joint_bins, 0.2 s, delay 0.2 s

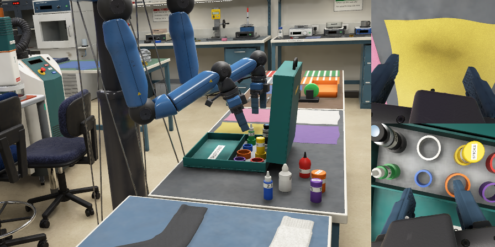R joints -46 3 113 -5 -97 14, 394 84 124, 29 18 -94, 52 -86 0, 56. L joints 39 -2 117 0 -115 -39, 335 424 102, 0 0 -100, 0 -100 0, 94. Torso joints 742. Base. Camera 975 -1358 586, -48 83 -28, 87 48 -6

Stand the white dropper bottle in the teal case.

151 120 137 130 128 121 152 128 128 128 128 128 128 255 128 128 128 128
